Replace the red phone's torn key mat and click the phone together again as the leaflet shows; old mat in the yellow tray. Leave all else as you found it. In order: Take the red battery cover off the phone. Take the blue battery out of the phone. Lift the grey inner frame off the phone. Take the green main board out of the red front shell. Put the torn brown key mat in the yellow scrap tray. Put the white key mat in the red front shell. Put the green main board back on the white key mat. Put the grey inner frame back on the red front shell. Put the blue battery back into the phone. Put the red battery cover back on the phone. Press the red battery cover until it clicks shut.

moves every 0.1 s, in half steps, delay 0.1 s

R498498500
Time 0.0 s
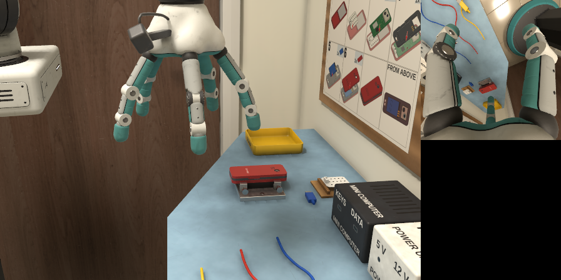C520 R488546384500600500477500597158t500410647i585472647m553573647r447573647l415472647e416427429

Ri502499499l498499499
Ri510497495l490497495
Ri519494490l481494490
Ri518494489l482494489
Ri517495487l483495487
hold
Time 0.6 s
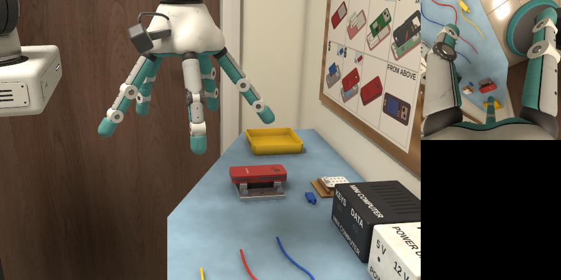C520 R488546384500600500477500597158t500410647i604466637m553573647r447573647l396466637e416427429

Ri509497492l491497492
hold
Ri504498496l496498496
R500500502t500504500m498497500r502497500
R500500506t500507500m496494500r504494500
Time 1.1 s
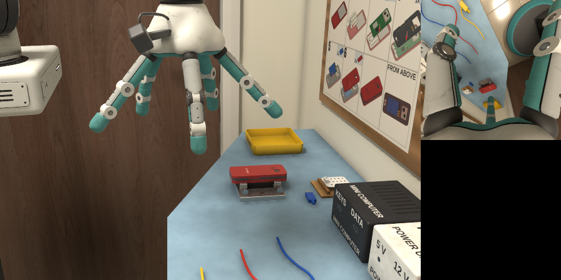C520 R488546384500600500477500597158t500410647i612463630m553573647r447573647l388463630e416427429

R505498512t500510500m494492500r506492500
R507496518t500510500m494492500r506492500
R512498527500502500500t500508500m494492500r506492500
R514498537t500506500m494492500r506492500
R521498547500502500500t500505500m494491500r506491500
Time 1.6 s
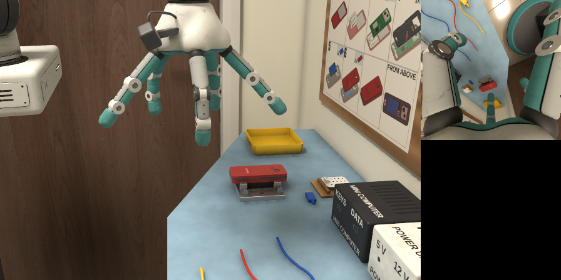C520 R490546389500600500478500598133t500425647i612463629m544560647r456560647l388463629e417427430

R525498555500504500500t500506500m494491500r506491500
R528500563t500507500m494491500r506491500
R530502568500504498500t500508500m493491500r507491500
R532506574502504498500t500508500m493491500r507491500
R535512578502504500500t500508500m493491500r507491500
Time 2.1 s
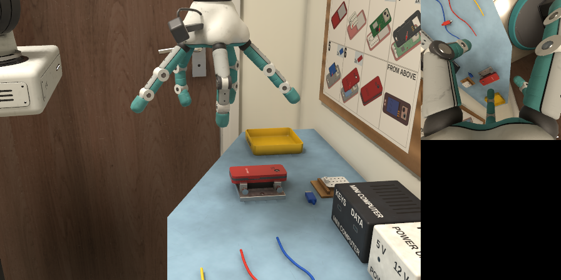C520 R498546405500600499481501598104t500436647i612463629m534547647r466547647l388463629e419427434

R535522578502504500500t500508500m493491500r507491500
R535532578500506500500t500508499m493491496r507491496
R532540576t500508499m496494497r504494497
R532548574502504498500t500509500
R530554568502504498500t500510499m498497497r502497497
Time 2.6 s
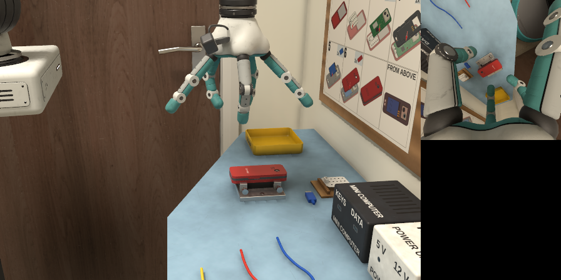C520 R508555426499600499485501599075t500448646i612463629m525534644r475534644l388463629e427429439

R528560563t500511495
R523562557502502500500t500503500m497496498r503496498
R521562549502504498500t500510498i496502504m494492495r506492495l504502504
R516562537t500502497i501500500m500500499r500500499l499500500
R512560527t500506498i499501501m499499500r501499500l501501501
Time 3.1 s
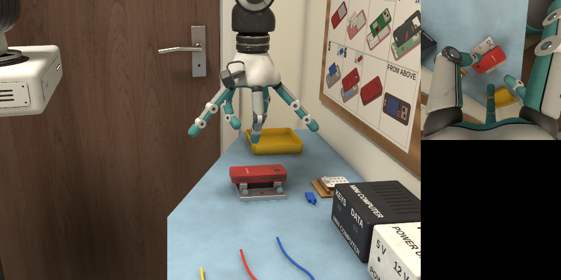C520 R515571441500600500489500599054t500462644i611464631m520527639r480527639l389464631e441437443

R507552520t500496500i502499498m503504502r497504502l498499498
R505546512500502500500t500498499m502503501r498503501
R500538504i503499497l497499497
R498530500
R498520500
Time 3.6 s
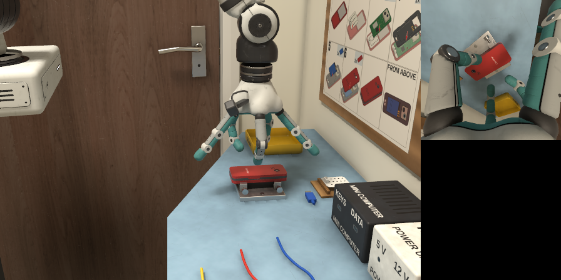C520 R517584445500600500490500599061t500461641i612463630m523531641r477531641l388463630e450444445

R500512500
R500504498
R498500498
hold
hold
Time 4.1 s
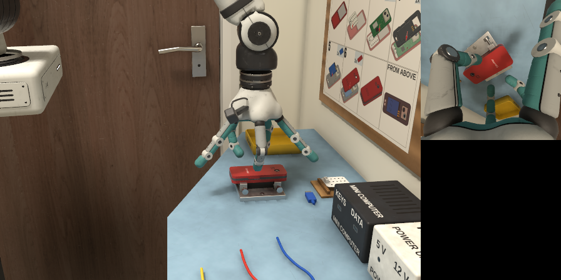C520 R517587445500600500490500599062t500461641i611464631m523531641r477531641l389464631e452445445

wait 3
R498498498
hold
hold
R498498498
R498500498502500500500
R498506500504500500500
R498514500506498500500
R498520498508498500500
R500522498506500500500
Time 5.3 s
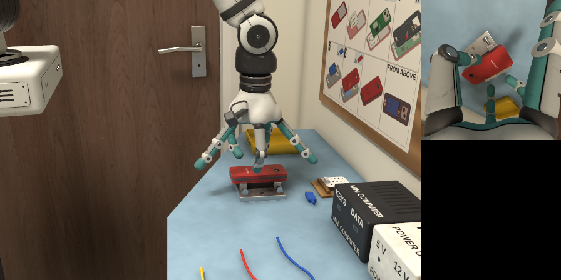C520 R517588445500600502489498599062t500461641i611464631m523531641r477531641l389464631e453446444

R500522498
R498518500
R496510500
hold
R498500500
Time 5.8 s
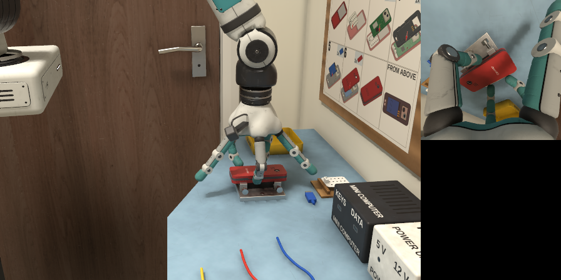C520 R517594445500600505489495599062t500461641i611464631m523531641r477531641l389464631e456449443

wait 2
R498500498t500502497m499499498r501499498
R498502498t500506493m497496494r503496494
hold
Rt500503497m497496494r503496494
Rt500498503m497496496r503496496
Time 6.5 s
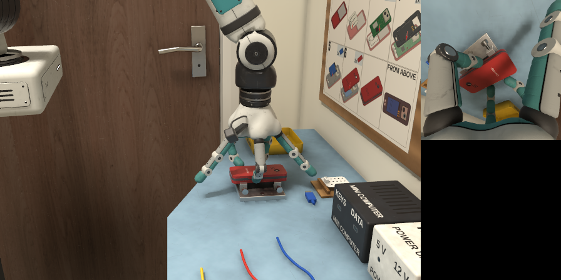C520 R517594445500600505489495599053t500465636i611464631m520528636r480528636l389464631e456450443

R498498500
Rt500502501i501500499m500499500r500499500l499500499
Rt500507498i499500501m498497499r502497499l501500501
Rt500512495i496501503m496494497r504494497l504501503
Rt500511495i494502505m495493496r505493496l506502505
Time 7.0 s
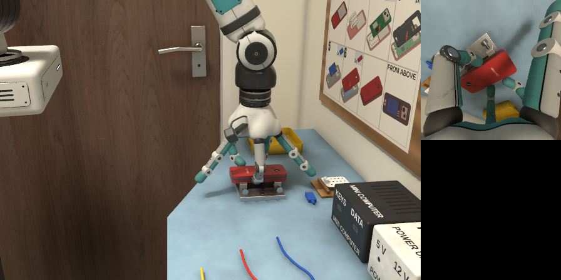C520 R517594445500600505489495599049t500464638i610464631m518525633r482525633l390464631e456450443

Rt500511494i494502505m494491494r506491494l506502505
Rt500511491i494502505m495490494r506490494l506502505
Ri494502505r504491496l506502505
Rm496492496
hold
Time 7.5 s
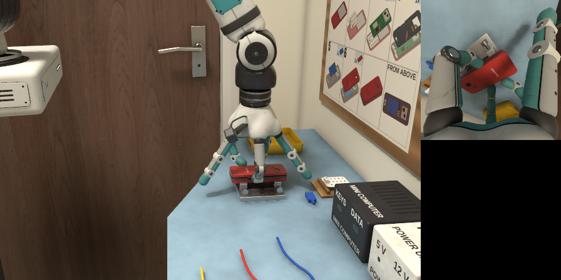C520 R517594445500600505489495599045t500466635i602467638m516524632r484524632l398467638e456450443

Rt500511495
hold
hold
R500496500
R500494500
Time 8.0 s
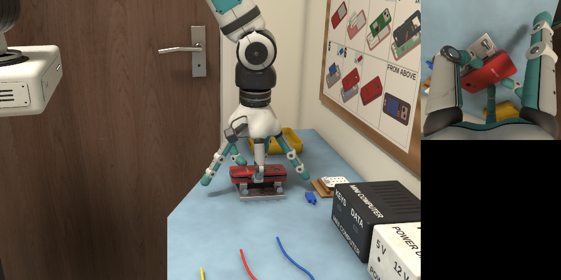C520 R517594445500600505489495599045t500466635i600467640m516524632r484524632l400467640e456450443

R498494498
R498494498t500511495m497491496r504491495
R498494498
hold
R498496500
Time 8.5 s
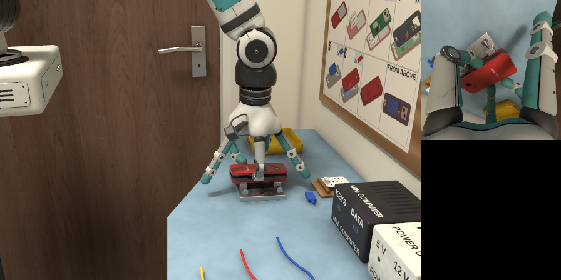C520 R517593445500600505489495599045t500465635i600467640m516524632r484524632l400467640e455449443

R498494500
hold
hold
R500496498
hold
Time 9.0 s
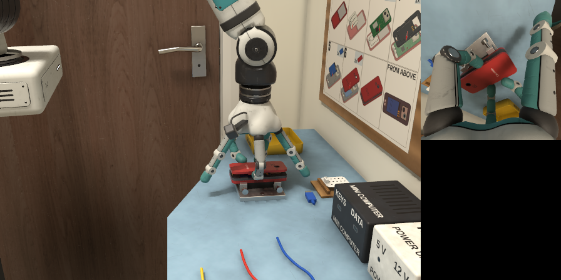C520 R517593445500600505489495599045t500465635i600467640m516524632r484524632l400467640e455449443

Rt500511495m497491495r503491494
R498498500
hold
hold
hold
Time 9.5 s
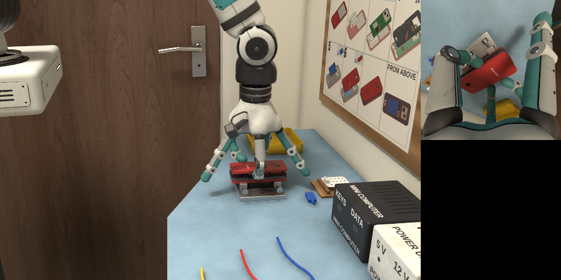C520 R517592445500600505489495599045t500465636i600467640m516523632r485523631l400467640e455449443

R498490498t500509496m498492496r501492496
R498480498t500508497m499493497r500493497
R502466492500504500500t500508497m499494497r500494498
R505458482498512502500t500508497m500495498r500495498
R516454457494530502500t500507496
R524458431490548503500r499495498
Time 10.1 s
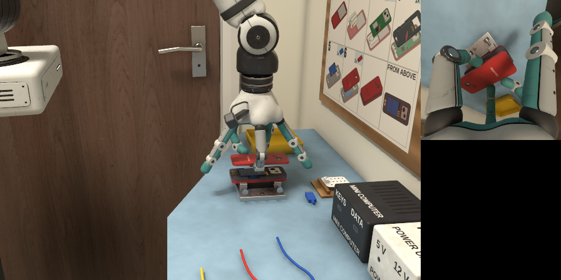C520 R517586444500600504493496600045t500464637i600467640m516523631r484522631l400467640e452445443

R533476408488564503500
R536496398486572505500t500507497m501496498r499496499
R533516404486568505500
R527528420488556503500
R517540447492538500500m501496499
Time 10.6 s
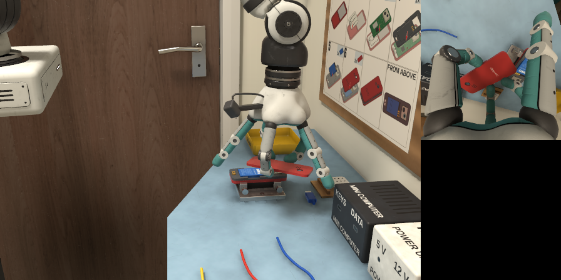C520 R525582421496600495547506588045t500463636i600467640m516523631r483522631l400468640e455449435

R508548471494520500500
R501552490
R500550500
R498544500
R498536500
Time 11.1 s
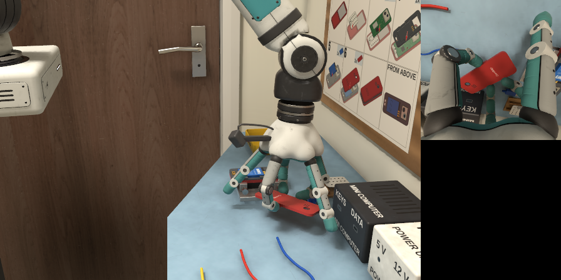C520 R528595413493599492562511578046t500463636i600467640m517523631r483522631l400468640e463459431

R498524500
R498512500
R498504500
hold
hold
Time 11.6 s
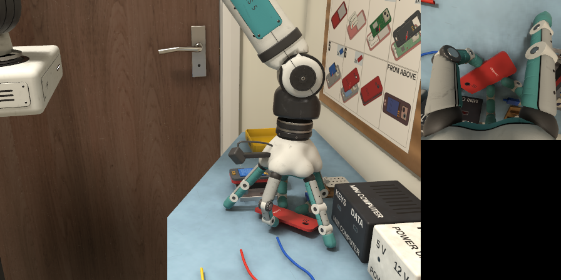C520 R528601413494599492562510578046t500463636i600467640m517523631r483522631l400468640e465463431

hold
Rt500503499m500498500r500498500
Rt500501500m500499500r500499500
Rt500499501m500501500r500501500
Rt500499501m501501499r499501499
Rt500499501
Rt500498502m501501501r499501500
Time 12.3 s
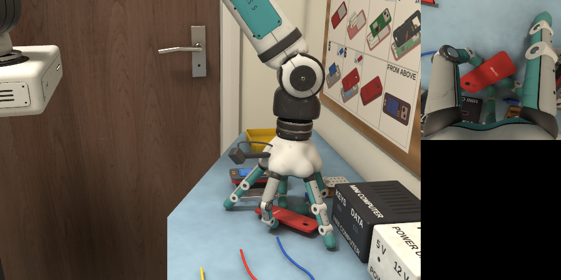C520 R528601413494599492562510578048t500462638i600467640m517524631r483523632l400468640e465463431

Rt500494505i501500499m504504506r496504506l499500499
Rt500498503i507498495m504506508r495507509l493498495
Rt500501501i510497492r496505507l490497492
Rt500504498r498503503
Rt500502499i507498494m502503502l493498494
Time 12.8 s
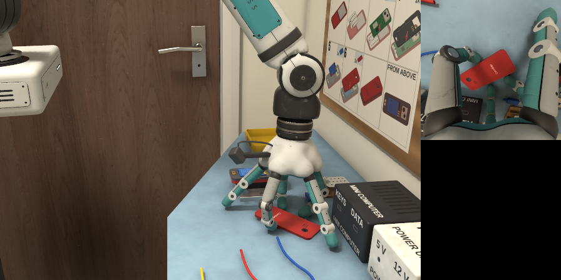C520 R528601413494599492562510578058t500458642i605466636m521528638r479528638l395466636e465463431

Rt500502498i505498496r498504502l495498496
hold
Rm503504502r497504502
Ri502500498r497505502l498500498
Rm503504502
Rm503504502r497505502
R498498502t500504496i502499498m499499497r501499497l498499498
R496492502t500507495m499499500r500499500
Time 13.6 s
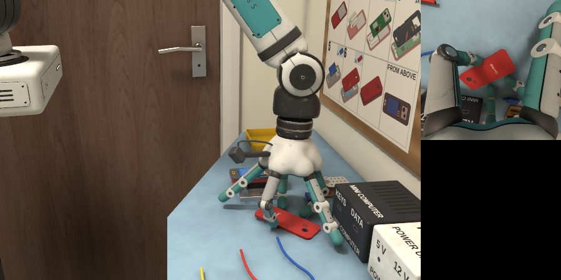C520 R528601413494599492562510578058t500462639i611464631m521529638r479530639l389464631e465463431

R498478500t500509496i500499500m495494497r505493497l500499500
R498458498t500513494i497501503m492489495r508489495l503501503
R498444502t500496502i502500498m501501499r500500499l498500498
R494436506500496500500t500495499m502502497r499502497
R489436525502482500500t500494500i503499497l497499497
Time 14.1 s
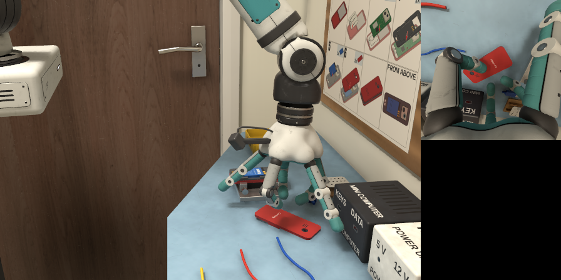C520 R528593413494599492562510578038t500474633i610464632m516522634r484522635l390464632e462458432

R479444551506464500500r499501498
R466460578508444498500
R458482599510428497500
R456504603510426497500
R461522590510434497500
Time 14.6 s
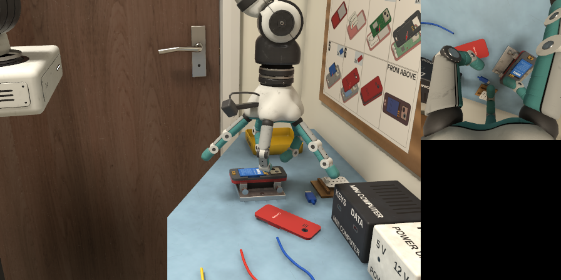C520 R522581429498600495527505596048t500468633i613464629m519526633r481526633l387463629e452446439

R472528566508452500500
R484522537504472500500
R493512514502488500500
R494504502502496500500
hold
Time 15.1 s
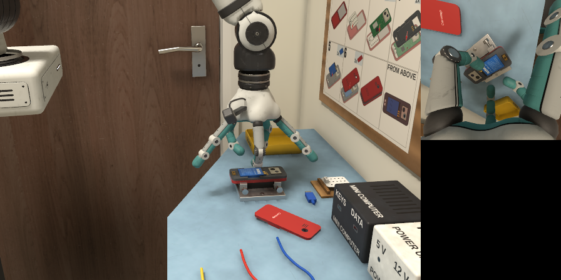C520 R516587444500600499489501599048t500468633i613463629m519526633r481526633l387464629e451445445

hold
hold
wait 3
R500502500
R500506500
R500514500
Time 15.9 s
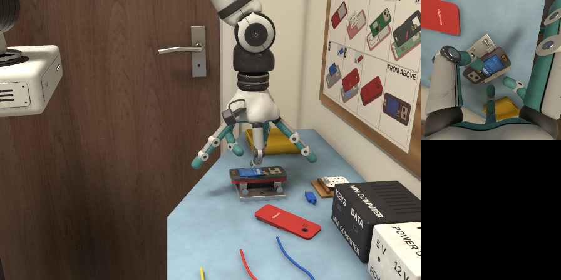C520 R516587445500600500489500599048t500468633i613463629m519526633r481526633l387464629e452445445

R500520500
R498522500
R498520498
R498516498
R500508498
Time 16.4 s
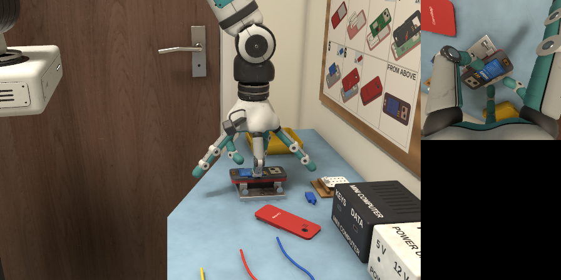C520 R516593445500600500489500599048t500468633i613463629m519526633r481526633l387464629e455448445

R500502500
hold
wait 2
Rt500503500m498497500r502497500
Rt500504500m497496500r503496500
Rt500504500m497496500r503496500
